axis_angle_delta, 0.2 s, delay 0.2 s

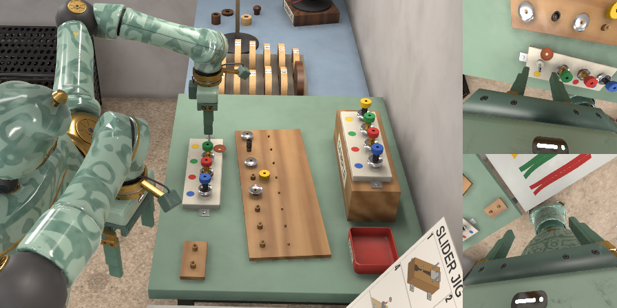R 348 32 231, 0 0 -100, 0 -100 0, 110. L 273 589 87, 0 0 -100, 31 -95 0, 43. Base. Camera 746 -656 1014, -25 75 -61, 95 32 1

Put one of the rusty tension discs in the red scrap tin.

left position: 1.9 -0.2 -2.1
base: 0.0 0.0 0.0
